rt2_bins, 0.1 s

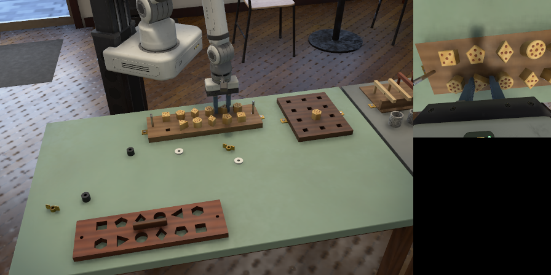R 400 -177 819, 0 0 -100, -84 -54 0, 32. Base. Camera 863 -1296 1642, -34 71 -62, 92 40 -4

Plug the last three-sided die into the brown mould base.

0 128 128 128 128 128 128 163 128 128 128
